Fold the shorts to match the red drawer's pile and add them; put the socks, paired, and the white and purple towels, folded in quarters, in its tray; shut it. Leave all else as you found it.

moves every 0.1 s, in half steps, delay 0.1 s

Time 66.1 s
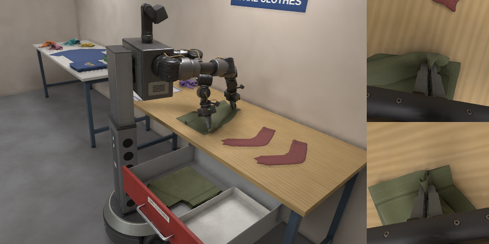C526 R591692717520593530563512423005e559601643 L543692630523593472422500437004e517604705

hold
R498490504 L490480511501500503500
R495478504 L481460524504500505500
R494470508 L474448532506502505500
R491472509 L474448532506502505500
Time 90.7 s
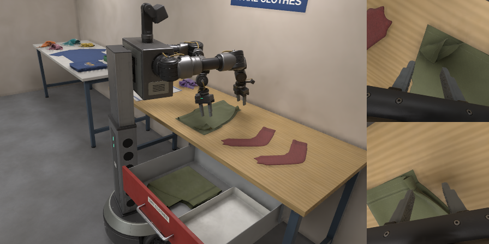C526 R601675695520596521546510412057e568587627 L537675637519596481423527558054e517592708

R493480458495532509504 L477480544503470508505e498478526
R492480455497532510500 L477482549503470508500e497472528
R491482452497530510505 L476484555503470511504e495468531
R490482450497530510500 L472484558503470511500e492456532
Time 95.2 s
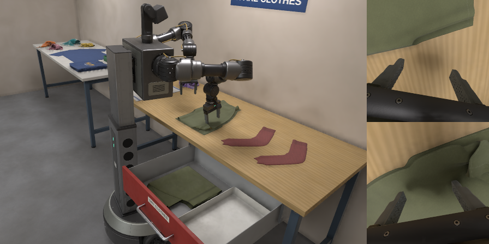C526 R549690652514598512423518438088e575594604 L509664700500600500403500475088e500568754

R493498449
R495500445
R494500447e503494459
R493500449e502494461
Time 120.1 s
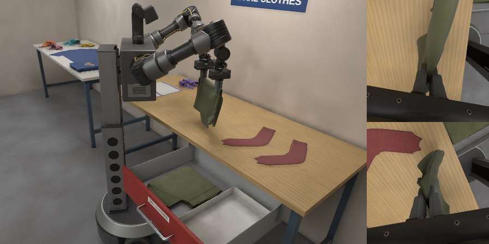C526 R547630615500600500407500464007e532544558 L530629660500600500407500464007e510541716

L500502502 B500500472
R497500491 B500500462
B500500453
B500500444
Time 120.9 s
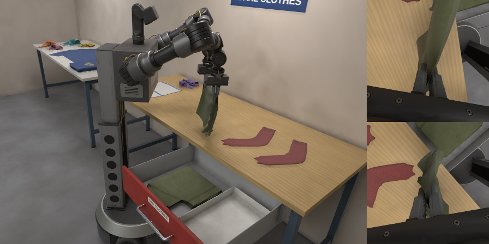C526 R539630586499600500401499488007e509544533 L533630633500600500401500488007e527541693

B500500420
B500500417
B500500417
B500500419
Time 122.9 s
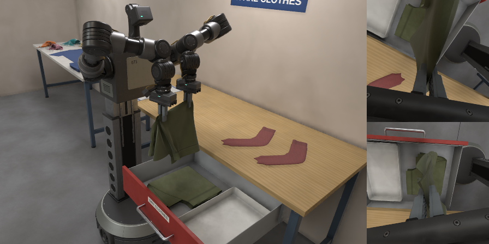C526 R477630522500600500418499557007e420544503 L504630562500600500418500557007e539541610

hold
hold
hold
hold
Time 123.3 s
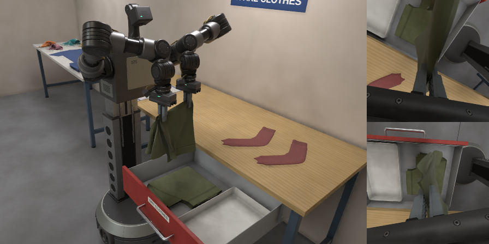C526 R477630522500600500418499557007e421544503 L504630562500600500418500557007e539541610

hold
hold
hold
hold
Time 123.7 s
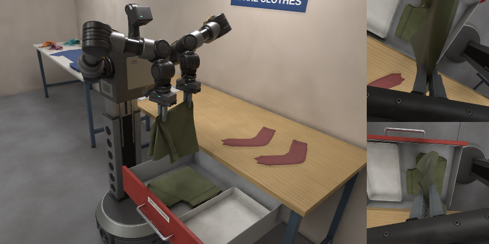C526 R477630522500600500418500557007e421544503 L504630562500600500418500557007e539542610

hold
hold
hold
hold
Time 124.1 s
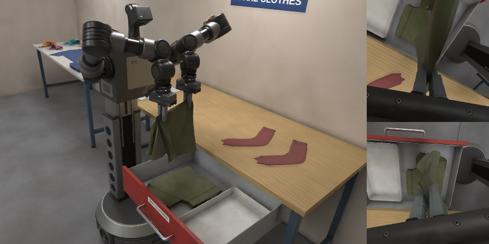C526 R477630522500600500418499557007e421544503 L504630562500600500418500557007e539542610

hold
hold
hold
hold
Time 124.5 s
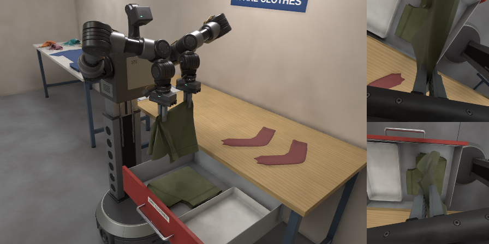C526 R477630522500600500418499557007e421544503 L504630562500600500418500557007e539542610

hold
hold
hold
hold
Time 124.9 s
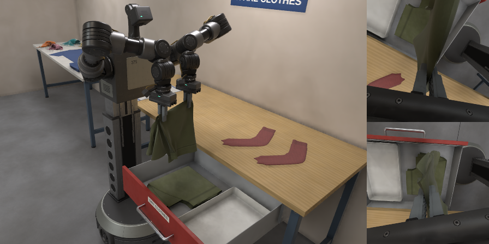C526 R477630522500600500418499557007e421544503 L504630562500600500418500557007e539542610

hold
hold
hold
hold
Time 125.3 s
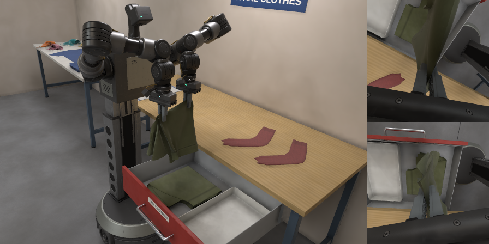C526 R477630522500600500418499557007e421544503 L504630562500600500418500557007e539542610

R514504497499504499500 L522504491499504499500
R527510495497510497500 L544510481497510497500
R537514494497512497500 L555512475497512497500
R538514492497512497500 L558514475497512497500
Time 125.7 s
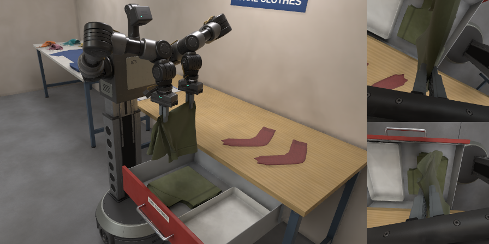C526 R479631522501600500419501559007e423545503 L508631560501600499419501559007e540542611

R534512494497512497500 L553514476497512497500
R530512495497512497500 L549514478499512496500
R530512492496512496500 L545512477499512496500
R530516492496512496500 L545514477496512496500
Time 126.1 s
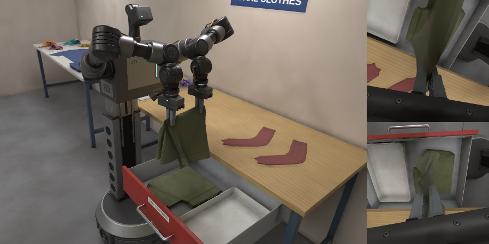C526 R487634520502600498425503566007e428547504 L520634555502600497425503566007e543545610

R528518491497512497500 L543516478496512496500e503508497
R528516491497512497500 L541518478497512497500e501508496
R524516490496512496500 L535516478497512497500
R520516488497512494500 L531516480496512496500
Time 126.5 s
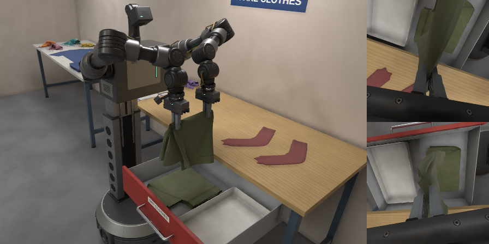C526 R493638518504600495431506572007e433550506 L528637550504600495431506572007e543548609

R517518488499512496500 L525516480496512496500
R515518487497512497500 L521520481499510496500
R514520486 L518520481497506497500
R512520484497502497500 L518520481
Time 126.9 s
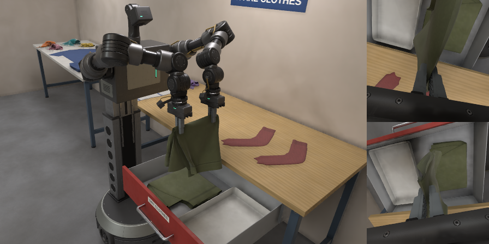C526 R497641516506600493437509577007e436554505 L534641545506600493437509577007e544551607

R511520486 L515520481
R511522486 L514522483499500499500
R511522486 L514522483
R511522486499502499500 L514524483
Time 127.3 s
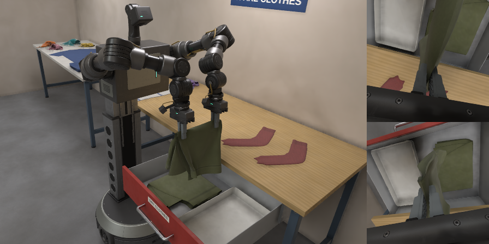C526 R500646513507599492438511578007e438557505 L537646541506599491438511578007e544555605

R511524486e511512503 L512524484499500499500
R511526486496500499500 L512524484497500497500
R510524487 L512526484
R510526487 L513526487
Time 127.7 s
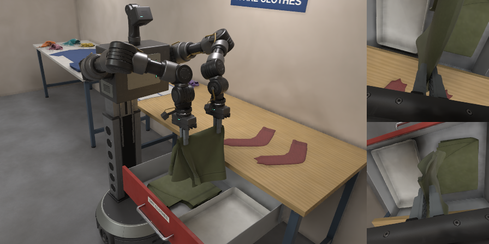C526 R502651509507599491438512578007e441560505 L540651538507599491438512577007e543559602

R510528487 L513526487
R510528487499500499500 L510528487499500499500
R510528487 L508528489497502497500
R508530489 L508530491
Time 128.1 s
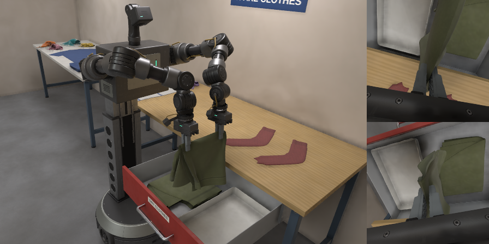C526 R504657507508599490438513577007e443565505 L543657535507599490438512577007e543564599

R508530489499502499500 L507530493e494516489
R510530490497502497500 L506532494
R508530489 L504530493499500499500
R507530490 L503528497497500497500
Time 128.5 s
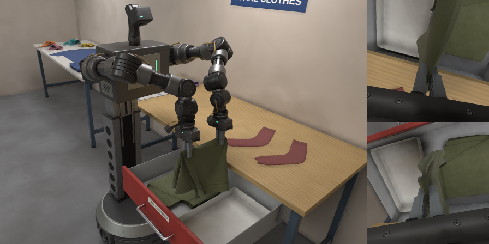C526 R506664504509599489439514578007e445570505 L544664533508599489439514578007e542568597

R504518493 L501518499
R501506499
R499498501499500499500
hold
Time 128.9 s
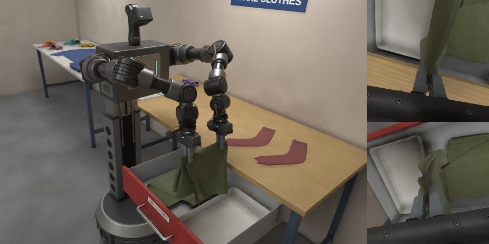C526 R508668503509599489438515577007e446573504 L545668532509599488439515578007e543571596

hold
hold
hold
hold
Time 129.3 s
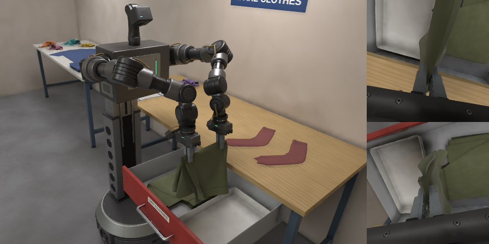C526 R507668503510599488438515577007e446573504 L545668532509599488439515578007e543571596

hold
hold
hold
hold
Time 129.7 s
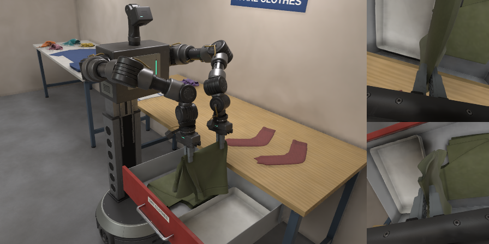C526 R507668503510599488438515577007e446573504 L545668532509599488439515577007e543571596

hold
hold
hold
hold
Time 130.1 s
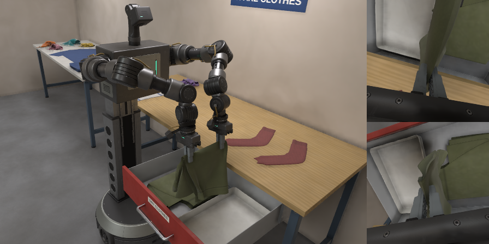C526 R507668503510599488438515577007e446573504 L545668532509599488439515577007e543571596

R500500500 L499500501
R499508501 L499508501
R497518503 L497518503
R496524504 L497522506
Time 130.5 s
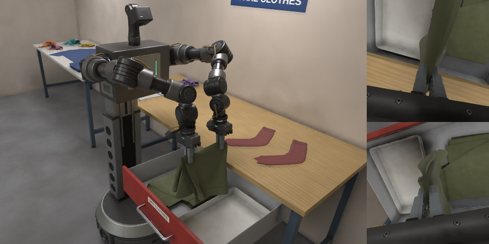C526 R507669503509599488438515577007e446573504 L544669532509599488439515577007e543572596

R496522504 L496524507
R494522506 L496524507
R494522509e503510500 L493522507
R493522510e503508500 L493522507
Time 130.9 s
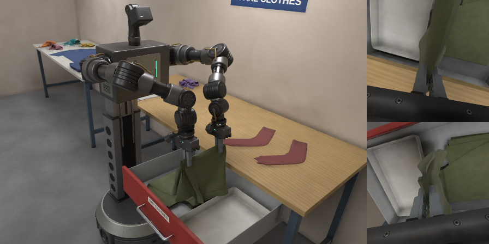C526 R506675504509599488438515577007e446577504 L544675534509599488439515577007e543575596

R493522510499500499500 L493522510500500497500
R490522510 L492522511
R489524512499502499500 L490522513500500497500
R487522513 L489524514500500497500
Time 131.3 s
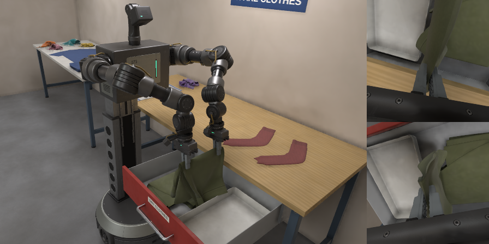C526 R505679506510599488438516577007e446579503 L542679535510599488439516577007e544578596

R489522514499500499500 L490524516499500496500
R489522514 L490522516
R489524514497500497500 L490522516500500497500
R489522514499500496500 L489522514501500496500
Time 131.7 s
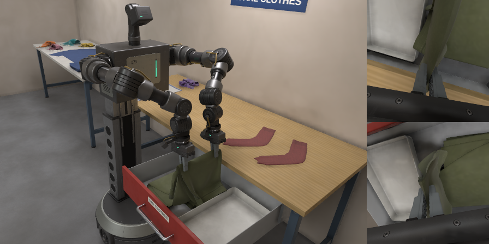C526 R503684509511599487439517577007e446582503 L540684538512598487439517577007e545581596

R490522513 L490524513501498496500
R489522514500500497500 L489522514501498496500
R489522514500500497500 L490522516
R489520514 L490520516499500496500e506522503
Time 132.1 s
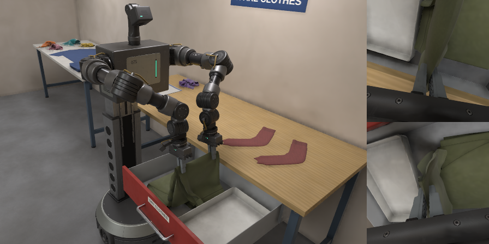C526 R501689512513598487439519577007e445586502 L538689541515598488439518577007e545584596

R488518516500500497500 L490518516499500496500e507524504
R488514516 L488514516501500496500e507522504
R488512516500500497500 L488512516501500496500e503518503
R486512517e499504499 L485512519e503518503
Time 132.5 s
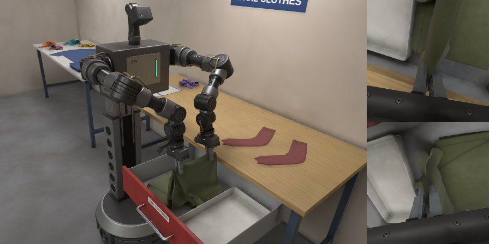C526 R498693515515598487439520577007e444589501 L535693545518598488439520577007e546589596

R483514517499500499500 L485514521501500496500e506516506
R486506517499500496500 L488508519
R485510521 L486512520501500496500
R483506520 L486506520
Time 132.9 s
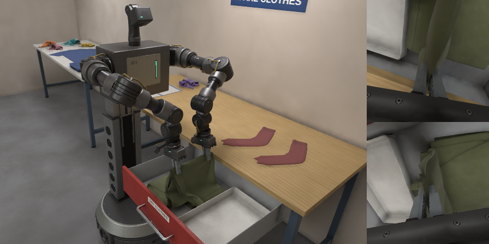C526 R495696519517598486439521577007e444590500 L533696548519597489439521577007e547591597

R485506519 L486506520
R490504513 L492504514500498497500
R497502506499500499500
L499500501501500499500
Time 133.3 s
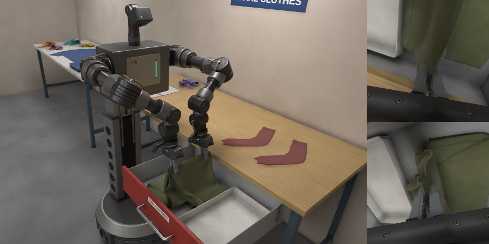C526 R493697522517598486439521577007e443592500 L530697552521597489439522576007e547592597

hold
L500498500
hold
hold
hold
